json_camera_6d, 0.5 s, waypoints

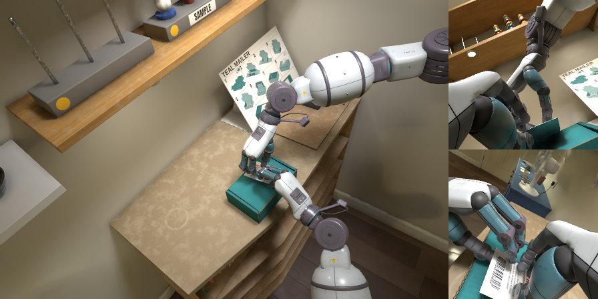R 118 60 939, 12 67 73, -79 51 -34, 20, tips 21 38 153, 30 78 154, 6 78 154. L 142 94 896, -46 -13 88, 51 77 38, 18, tips 21 -39 153, 30 -77 155, 6 -77 154. Base. Camera 1722, -14 -66 -74
{"right": {"position": [0.118, 0.060, 0.939], "rotation": [0.602, 0.537, -0.591, -0.790, 0.510, -0.341], "gripper": 0.020, "thumb": [0.021, 0.038, 0.153], "index": [0.030, 0.078, 0.154], "middle": [0.006, 0.078, 0.154]}, "left": {"position": [0.142, 0.094, 0.896], "rotation": [0.723, -0.628, 0.286, 0.515, 0.767, 0.383], "gripper": 0.018, "thumb": [0.021, -0.039, 0.153], "index": [0.030, -0.077, 0.155], "middle": [0.006, -0.077, 0.154]}, "base": [0.000, 0.000, 0.000]}

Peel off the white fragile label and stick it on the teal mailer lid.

{"right": {"position": [0.121, 0.074, 0.954], "rotation": [0.602, 0.538, -0.589, -0.790, 0.509, -0.342], "gripper": 0.020, "thumb": [0.022, 0.037, 0.153], "index": [0.030, 0.078, 0.155], "middle": [0.006, 0.077, 0.154]}, "left": {"position": [0.142, 0.095, 0.897], "rotation": [0.724, -0.628, 0.285, 0.515, 0.767, 0.382], "gripper": 0.017, "thumb": [0.021, -0.039, 0.153], "index": [0.030, -0.077, 0.155], "middle": [0.006, -0.077, 0.154]}, "base": [0.000, 0.000, 0.000]}
